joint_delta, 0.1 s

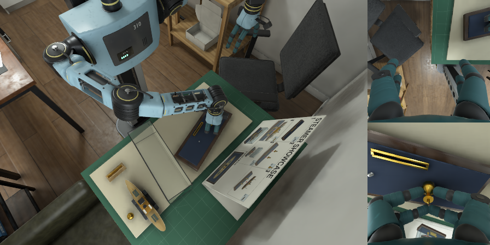R joints 87 -7 -105 58 92 -71 -53, 515 90 859, 10 5 -99, -47 88 0, 13, tips 19 -15 108, 19 14 108, -19 5 108, -19 -6 108. L joints 148 81 -126 116 106 -106 124, 378 366 1084, 0 0 -100, 0 -100 0, 112, tips 19 66 131, 19 -66 131, -19 -66 131, -19 66 131. Torso joints 682. Base. Camera 702 -278 1687, -32 30 -90, 69 72 0

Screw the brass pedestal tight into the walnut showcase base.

R504488484487495475886487t500507495i500489493m500491493r500509492 L499501499501499501500500 T501 B500500500
